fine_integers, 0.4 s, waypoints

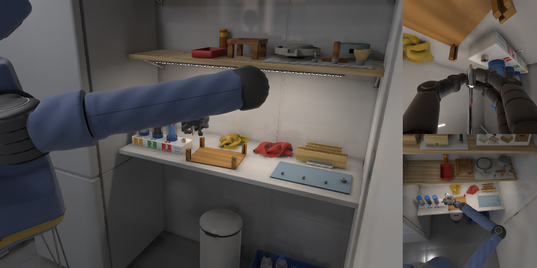R 887 149 136, 37 71 -61, -88 47 1, 12, tips 0 -17 175, 15 18 177, -15 17 177. Base. Camera -46 -1044 652, 60 72 -34, 77 -64 0
88750,14857,13563,-11748,19654,5948,1180,0,-1677,17480,1517,1845,17697,-1517,1662,17700,0,0,0

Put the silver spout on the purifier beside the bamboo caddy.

86626,19753,12879,-12109,19490,6141,0,0,1633,15579,1517,-1143,16301,-1517,-1142,16347,0,-4,2
